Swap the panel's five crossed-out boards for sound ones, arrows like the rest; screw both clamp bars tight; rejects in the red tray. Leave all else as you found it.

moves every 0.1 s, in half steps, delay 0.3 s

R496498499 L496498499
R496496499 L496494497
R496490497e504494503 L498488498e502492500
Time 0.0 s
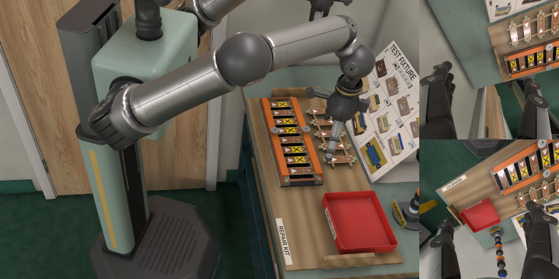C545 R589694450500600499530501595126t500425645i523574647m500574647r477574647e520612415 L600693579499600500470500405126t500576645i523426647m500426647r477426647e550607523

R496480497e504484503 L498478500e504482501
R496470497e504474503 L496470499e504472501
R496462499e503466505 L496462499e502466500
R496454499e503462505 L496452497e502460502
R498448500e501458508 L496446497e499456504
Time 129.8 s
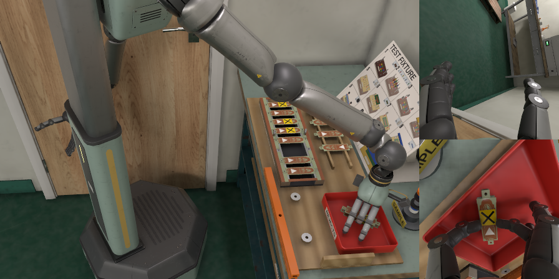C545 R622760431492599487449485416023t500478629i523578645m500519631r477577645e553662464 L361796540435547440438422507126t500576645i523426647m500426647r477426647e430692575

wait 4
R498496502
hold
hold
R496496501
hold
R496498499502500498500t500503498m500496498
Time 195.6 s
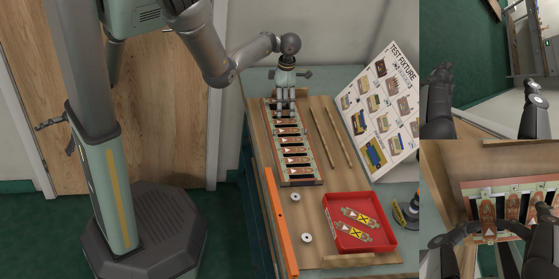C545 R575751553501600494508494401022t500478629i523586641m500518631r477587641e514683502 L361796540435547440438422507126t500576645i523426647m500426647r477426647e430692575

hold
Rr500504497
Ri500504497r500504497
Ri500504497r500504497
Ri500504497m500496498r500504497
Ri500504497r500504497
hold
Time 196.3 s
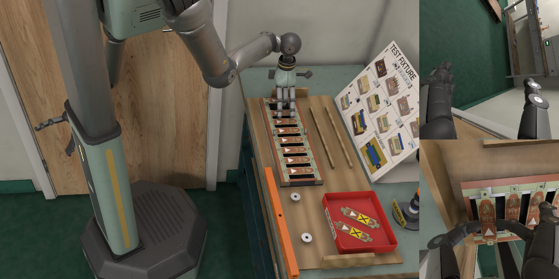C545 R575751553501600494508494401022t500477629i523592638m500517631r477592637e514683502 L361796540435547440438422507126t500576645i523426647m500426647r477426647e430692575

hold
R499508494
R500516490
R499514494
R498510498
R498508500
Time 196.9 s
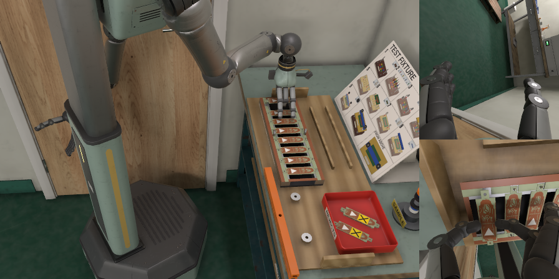C545 R575752552501600494508494401022t500477629i523596634m500517631r477597634e513683502 L361796540435547440438422507126t500576645i523426647m500426647r477426647e430692575

R498506498
hold
R498502498
hold
hold
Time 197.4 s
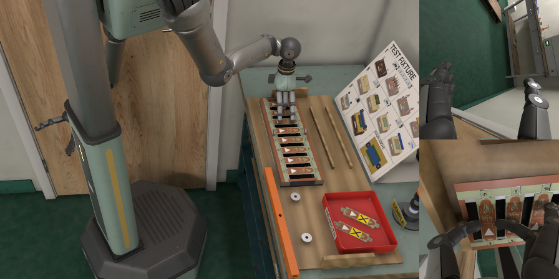C545 R575755552501600494508494401022t500478629i523596634m500517631r477597634e512683504 L361796540435547440438422507126t500576645i523426647m500426647r477426647e430692575

R498500498502500500500t500502499i500503498m500497498r500503498
R498500498504500501500t500501500i500501499m500499500r500501499
R498500498504500501500t500499500i500499500m500501500r500499501
R498498500504500501500i500498501r500498501
R498494500t500498500m500501500
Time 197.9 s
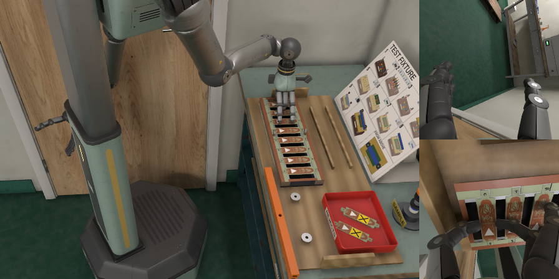C545 R575755552500600495508495400022t500478628i523598633m500518631r477598633e511684504 L361796540435547440438422507126t500576645i523426647m500426647r477426647e430692575

R500486500502500498500t500498500m500502500
R500466498t500496500i500500501m500504500
R500448498t500495500i500503498m500507500r500503498
R501444496t500497501i500504497r500504497
R501450496i500504497r500504497
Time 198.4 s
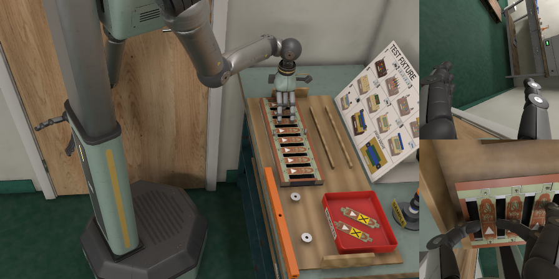C545 R575753552501600498508498400026t500476628i523596634m500519631r477596634e511684501 L361796540435547440438422507126t500576645i523426647m500426647r477426647e430692575

R498472498i500504497r500504497
hold
hold
R498498500
hold
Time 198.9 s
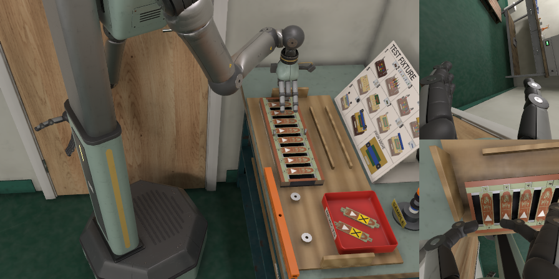C545 R575742551501600498508498400035t500473629i523602630m500526631r477602630e518684495 L361796540435547440438422507126t500576645i523426647m500426647r477426647e430692575

Rt500495506i500496503m500506505r500496503
Rt500480515i500487510m500520514r500487510
Rt500464517i500480514m500537516r500478515
Rt500461511i500476514m500540510r500476514
Ri500482509r500482509
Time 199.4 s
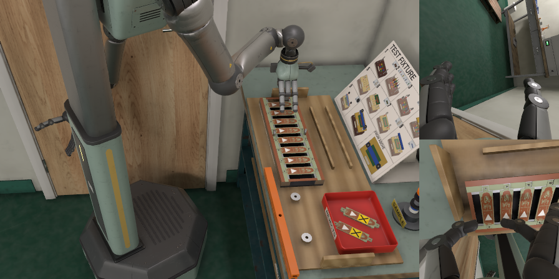C545 R575742551501600498508498400048t500467635i523598633m500533637r477598633e519684495 L361796540435547440438422507126t500576645i523426647m500426647r477426647e430692575

Rt500482498m500514499
hold
hold
R500492482492480498500t500500499i500498500m500498500r500497500
R500488461484460499500t500505500i500495500m500494500r500494500
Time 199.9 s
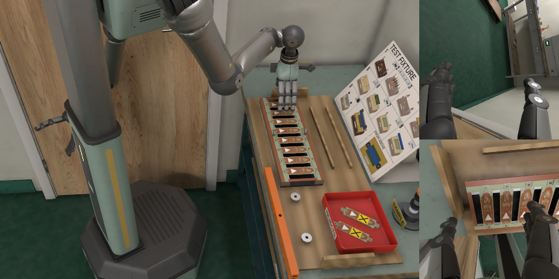C545 R575742551501600498508498400126t500426646i523574647m500574647r477575646e519684495 L361796540435547440438422507126t500576645i523426647m500426647r477426647e430692575

R503492437488458500500t500509500i500492500m500491500r500492500
R503498419496462499500t500510500i500490500m500490500r500490500
R501500408500466500500t500510500i500489500m500490500r500490500
R501498408500468500500t500508500i500489500m500490500r500489500
R502500411500470500500t500506500i500489500m500490500r500489500
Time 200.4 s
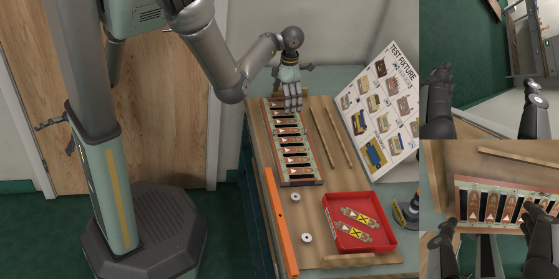C545 R576741539504599491537490408114t500433645i523565647m500565647r477565647e521685481 L361796540435547440438422507126t500576645i523426647m500426647r477426647e430692575

R502502413500470500500t500506500i500489500m500489500r500489500
R502500413498470500500t500506499i500489500m500489500r500489500
R502500413498470500500t500507499i500489500m500489500r500488500
R502500411500468500500t500508499i500489500m500489500r500488500
R502500411500468500500t500509500i500488500m500489500r500488500
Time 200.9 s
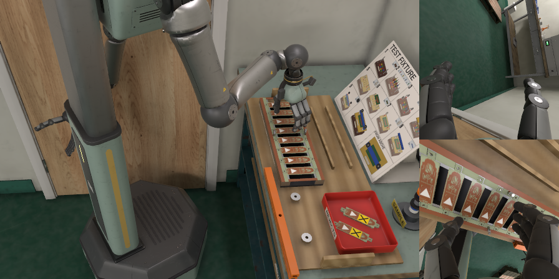C545 R577741514507599492562490422089t500443646i523549647m500549647r477549647e511688463 L361796540435547440438422507126t500576645i523426647m500426647r477426647e430692575

R496500413498470500500t500510500i500488500m500489500r500488500
R489500414498470500500t500510500i500488500m500488500r500488500
R483500417500472500500t500510500i500495500m500489500r500495500
R479500416500472500500t500510500i500495500m500494500r500495500
R475500415498472500500t500511500i500496500m500496500r500497500
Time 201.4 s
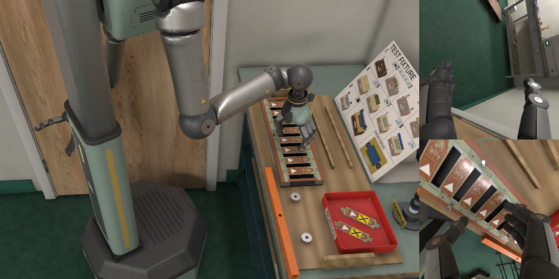C545 R577741490509599494582490444061t500455645i523532647m500533647r477531647e496690456 L361796540435547440438422507126t500576645i523426647m500426647r477426647e430692575

R475500415498472500500t500512500
R475500415500472500500t500502499i500498499m500497499
R477500416500472500500t500508498i500494499m500495499r500494499
R477502416498472500500t500502500i500499500m500500499r500499500
R477500416498472500500t500503500i500499500m500500499r500499500
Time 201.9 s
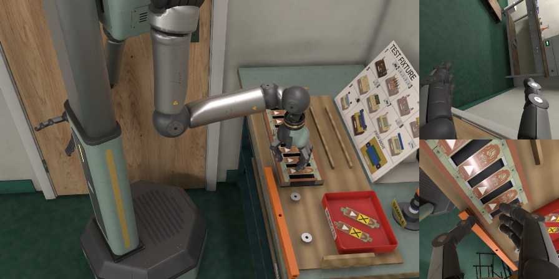C545 R571742466510599498594490468040t500468645i523526647m500526647r477526647e479691461 L361796540435547440438422507126t500576645i523426647m500426647r477426647e430692575

R475500415498472500500t500510498i500497499m500497499r500497499
R475502413498472502500t500502500i500502500m500502500r500502500
R477504416498472502500m500502501
R477510422500474500500
R483522445500482500500
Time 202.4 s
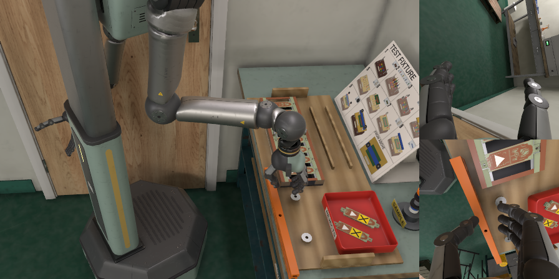C545 R564743443511599500599489494031t500475644i523523646m500523646r477523646e477692474 L361796540435547440438422507126t500576645i523426647m500426647r477426647e430692575

R492528472498492500500
R496520489498496500500
R496506497
hold
hold
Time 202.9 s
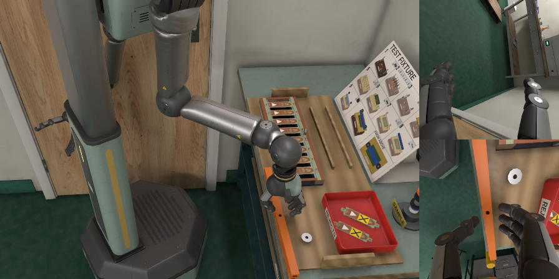C545 R561748430511599502599489508035t500473644i523526646m500526647r477526646e483692481 L361796540435547440438422507126t500576645i523426647m500426647r477426647e430692575

hold
R500516500
R500530500500498500500
R500532500
R498526500
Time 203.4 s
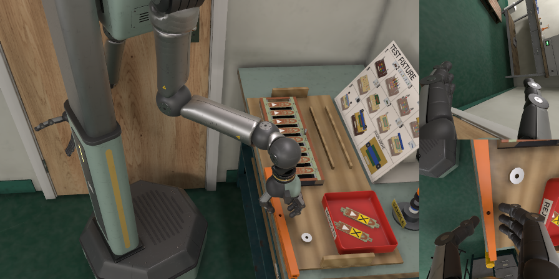C545 R561750430511599501599489509035t500473644i523526646m500526647r477526646e483692481 L361796540435547440438422507126t500576645i523426647m500426647r477426647e430692575

R498514502
hold
hold
hold
R498500500
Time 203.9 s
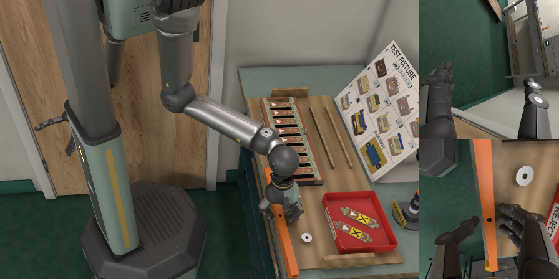C545 R561755430511599501599489510035t500473644i523526646m500526647r477526646e485692484 L361796540435547440438422507126t500576645i523426647m500426647r477426647e430692575

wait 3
Rt500502500i500497500m500496500r500497500
Rt500506500i500493500m500493500r500494500
Rt500509500i500490500m500490500r500490500
Rt500511500i500490500m500495500r500490500
Rt500504500i500495500m500495500r500495500
Rt500499500i500499500m500499500r500499500
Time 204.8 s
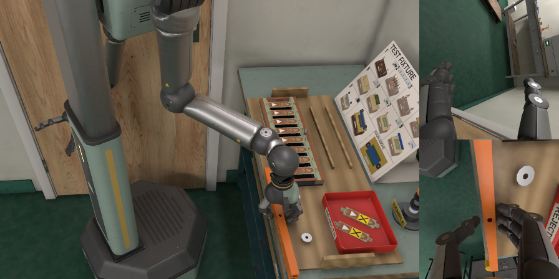C545 R561755430511599501599489510025t500477644i523520646m500520647r477521646e485692484 L361796540435547440438422507126t500576645i523426647m500426647r477426647e430692575

Rt500507497i500496498m500496498r500497498
Rt500515494i500493497m500493497r500493497
Rt500521491i500490496m500490496r500490496
R498498502
R498496502i500490497m500490497r500490497
R498494500
R498488500
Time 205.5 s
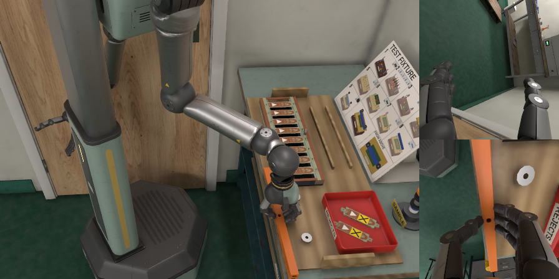C545 R560755430511599501599489509017t500482644i523516646m500516646r477516646e485692484 L361796540435547440438422507126t500576645i523426647m500426647r477426647e430692575

R500482500i500489496
R500476500
R500468500
R499456504500496500500
R502442511500488500500e483500466
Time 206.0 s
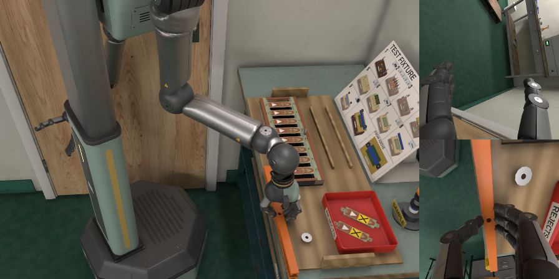C545 R561752430511599501599489510017t500482644i523516646m500516646r477516646e484692483 L361796540435547440438422507126t500576645i523426647m500426647r477426647e430692575

R514440530500464500500
R531456559500430500500
R540474584500406502500
R546486593500396502500
R548494596502390500500
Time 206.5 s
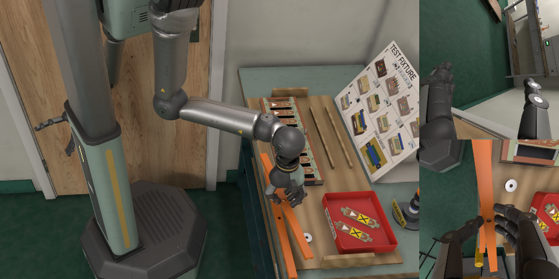C545 R564739437510599504592489538017t500482644i523516646m500516646r477516646e481692477 L360796540435547440438422507126t500576645i523426647m500426647r477426647e429692575

R545498597502388500500
R537498598502390500500
R527496597502390500500
R508496598502390500500
R484496599502392500500
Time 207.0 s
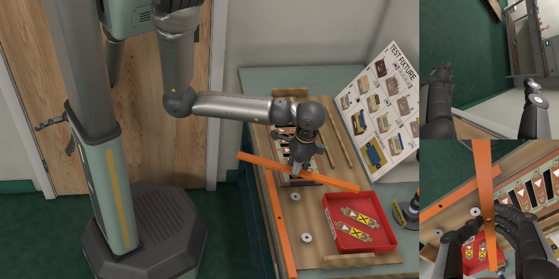C545 R576738464501599510514490599017t500482644i523516646m500516646r477516646e489692480 L361796540435547440438422507126t500576645i523426647m500426647r477426647e429692575

R469494602502390500500
R463496601500390500500e481500514
R463496601500392500500e483500511
R461498598502392502500
R468506585502408502500
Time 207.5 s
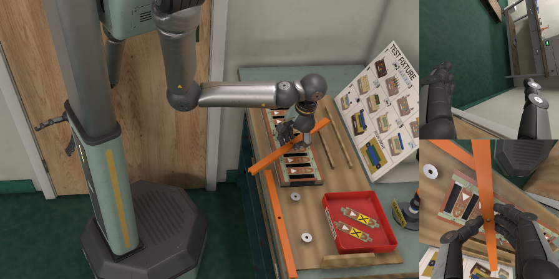C545 R572737492492600506421490561017t500482644i523516646m500516646r477516646e488692486 L361796540435547440438422507126t500576645i523426647m500426647r477426647e429692575

R478518557502438500500
R488524530502464500500
R494520509
R498512500
hold
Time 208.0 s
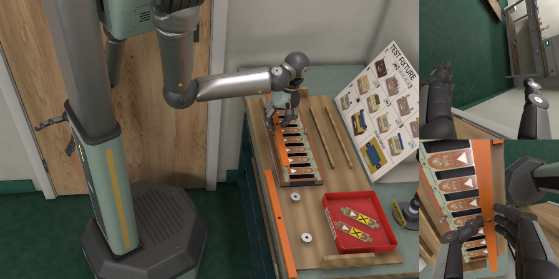C545 R565741511490599498401490492017t500482644i523516646m500516646r477516646e487691487 L361796540435547440438422507126t500576645i523426647m500426647r477426647e430692575

hold
hold
R500498500
hold
hold
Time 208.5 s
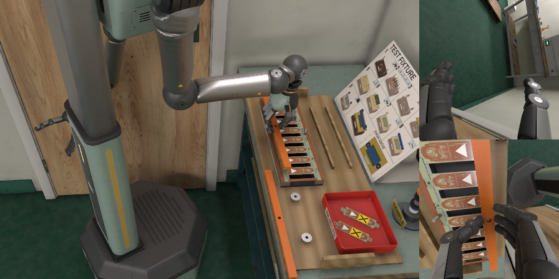C545 R565742511490599499401489492017t500482644i523516646m500516646r477516646e487691487 L361796540435547440438422507126t500576645i523426647m500426647r477426647e430692575

hold
R498500498
R498504498r500489496
R498508498500502500500
R498510498
R498510498
R498508498
R498508500
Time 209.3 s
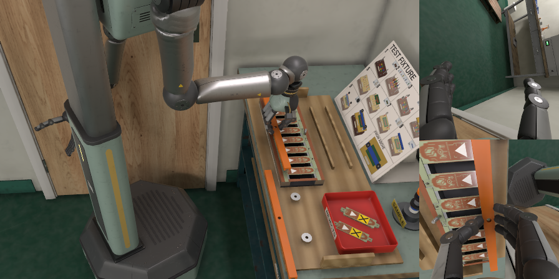C545 R565744511489599499401489493017t500482644i523516646m500516646r477516646e487692486 L361796540435547440438422507126t500576645i523426647m500426647r477426647e430692575

R498508500
R498508500
R498510500
R498510500
R498508500
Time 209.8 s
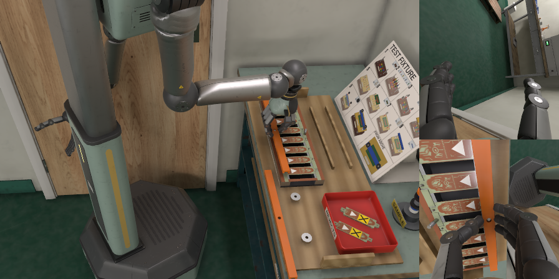C545 R565747511489599499401489493017t500482644i523516646m500516646r477516646e487692485 L361796540435547440438422507126t500576645i523426647m500426647r477426647e430692575

R498508500
R498510500
R498504500
hold
hold
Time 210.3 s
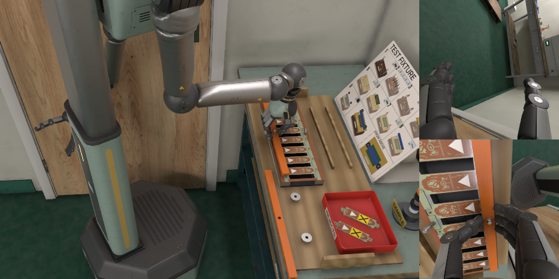C545 R565750511489599499401489493017t500482644i523516646m500516646r477516646e487692483 L361796540435547440438422507126t500576645i523426647m500426647r477426647e430692575

R498498500
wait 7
R498500500500500498500t500515494i500491497m500492497r500491497
R498502500t500506498i500497499m500497499r500497499
R498502500500500498500t500499500i500501500m500501500r500501500
R498500500500500498500
R498500500500500498500t500499500i500501500m500501500r500501500
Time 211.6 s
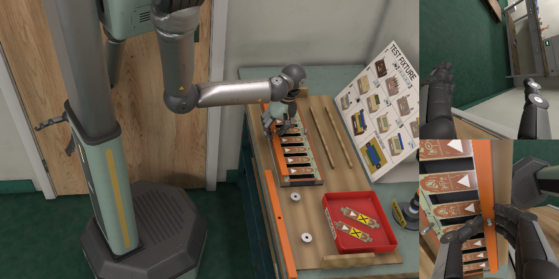C545 R565750511490600499401490492017t500482644i523516646m500516646r477516646e487692483 L361796540435547440438422507126t500576645i523426647m500426647r477426647e430692575

R498498500500500498500i500501500m500501500r500501500
R498490500t500498500i500503500m500503500r500503500
R498480500500502498500t500493500i500507500m500507500r500507500
R501466496500514500500t500491500i500507500m500507500r500507500
R502458488499530504500t500494500i500506500
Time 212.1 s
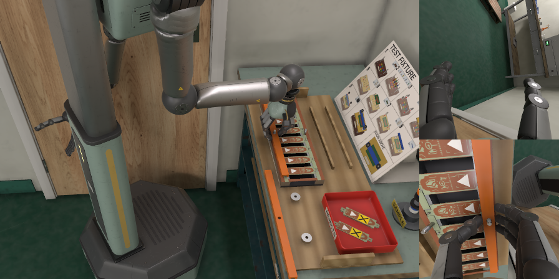C545 R565750511492600500401492493021t500479644i523518647m500518647r477518647e486692483 L361796540435547440438422507126t500576645i523426647m500426647r477426647e430692575

R514462464499554504500m500503500
R522474435500578502500
R528488412500596500500
R532496403500602498500
R535500399500604498500
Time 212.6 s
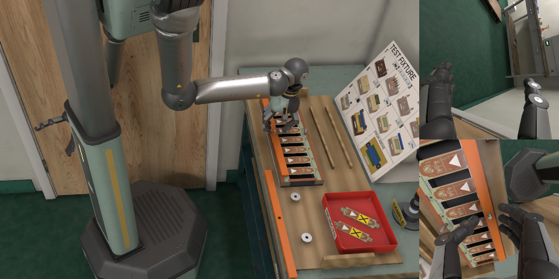C545 R567742505490599502403490524036t500472644i523526647m500525647r477525647e486692486 L361796540435547440438422507126t500576645i523426647m500426647r477426647e430692575

R533502401498602500500
R527502401498604500500
R516500401498604498500
R492500402498604498500
R469500404498602500500
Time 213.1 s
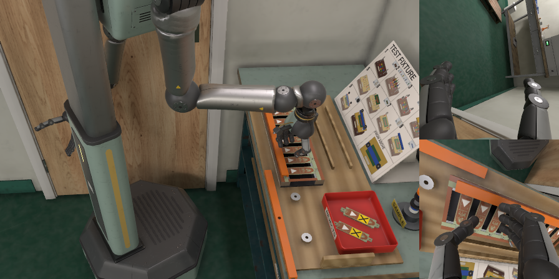C545 R576741479496599510466489593036t500472644i523526647m500526647r477526647e490692483 L361796540435547440438422507126t500576645i523426647m500426647r477426647e430692575

R456500405498602500500
R452500406498604498500
R450502406498604500500
R454504409500600500500e479500481
R459514420500588500500
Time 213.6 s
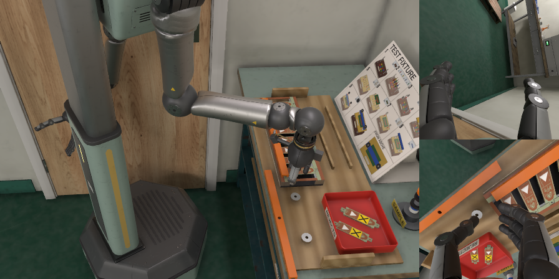C545 R571742452506599509560489579036t500472644i523526647m500526647r477526647e484692480 L361796540435547440438422507126t500576645i523426647m500426647r477426647e430692575

R468526438498570500500
R483536466498538500500
R492538488498512500500
R498524500
R500506500500500500500
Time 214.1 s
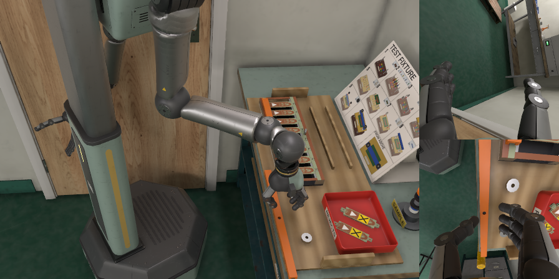C545 R561747431511599501599489511036t500472644i523526647m500526647r477526647e483692480 L361796540435547440438422507126t500576645i523426647m500426647r477426647e430692575

hold
hold
hold
R498516500
R498532498
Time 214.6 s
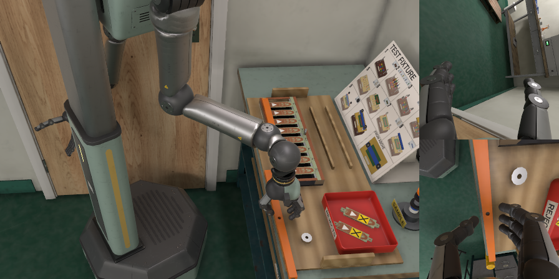C545 R561751430511599501599489508036t500472644i523526647m500526647r477526647e484692482 L361796540435547440438422507126t500576645i523426647m500426647r477426647e430692575

R498534498
R498528498
R498516500
hold
hold
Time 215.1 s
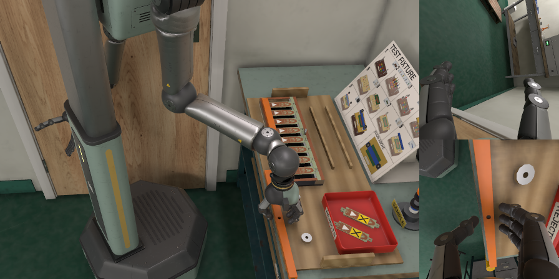C545 R561757430511599501599489508036t500472644i523526647m500526647r477526647e487692485 L361796540435547440438422507126t500576645i523426647m500426647r477426647e430692575

Rt500501501i500498500m500498500r500498500
Rt500504501i500495500m500495500r500495500
Rt500508500i500491500m500491500r500492500
Rt500510500i500489500m500489500r500490500
Rt500505500i500495500m500495500r500495500
Rt500505500i500495500r500495500
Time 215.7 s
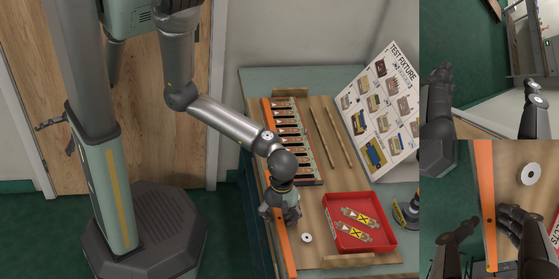C545 R561759430511599501599489509029t500475645i523522647m500522647r477522647e487692485 L361796540435547440438422507126t500576645i523426647m500426647r477426647e430692575

Rt500504499i500497499m500498499r500498499
Rt500512496i500494498m500493498r500494498
Rt500519492i500490496m500489496r500490496
Rt500521491i500489496m500489496r500489496
Rt500521491i500488496m500488496r500488496
R498494500
R498490500
R500486500r500489496
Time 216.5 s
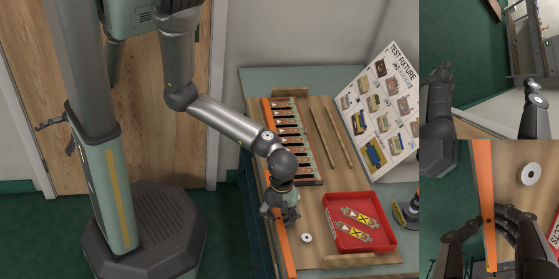C545 R561759430511599501599489509017t500482645i523516647m500516646r477516646e487692485 L361796540435547440438422507126t500576645i523426647m500426647r477426647e430692575

R500482502
R498472502
R498462500
R500448500
R501434504
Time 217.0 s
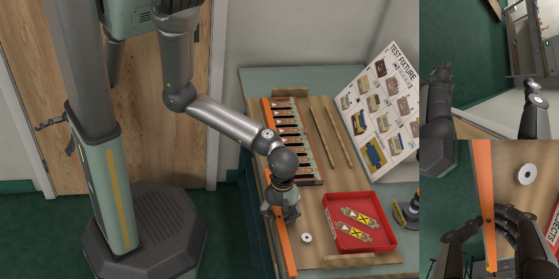C545 R561756430511599501599489509016t500482645i523516647m500516647r477516647e485692484 L361796540435547440438422507126t500576645i523426647m500426647r477426647e430692575

R511436525
R522450552
R536468581
R544484601
R549492608500500500500
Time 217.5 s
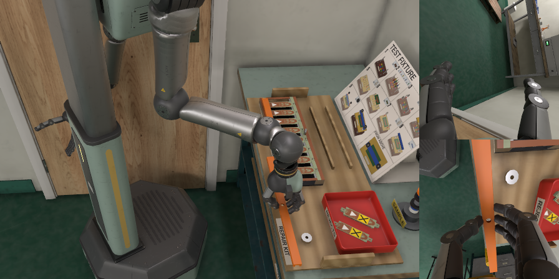C545 R563741434511599501599489508016t500482645i523516647m500516647r477516647e479692474 L361796540435547440438422507126t500576645i523426647m500426647r477426647e430692575

R551496611e530500465
R547498608
R547498610
R544496615
R537494616
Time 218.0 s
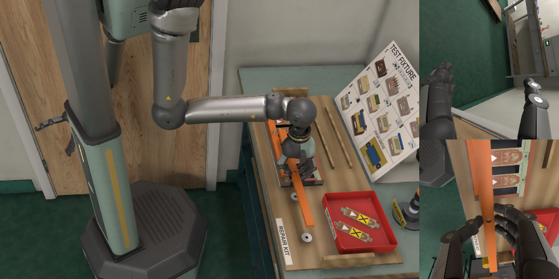C545 R575738462510599500599490508016t500482645i523516647m500516647r477516647e484692464 L361796540435547440438422507126t500576645i523426647m500426647r477426647e430692575

R534494613
R534496613
R531496608
R527498597
R518510569
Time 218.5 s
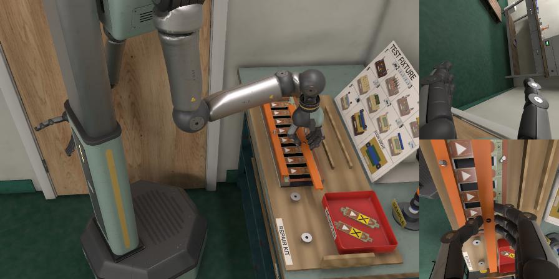C545 R586737493510599500599490508016t500482645i523516647m500516647r477516647e500691467 L361796540435547440438422507126t500576645i523426647m500426647r477426647e430692575

R508522538
R503522515
R500514502
R498506498
hold
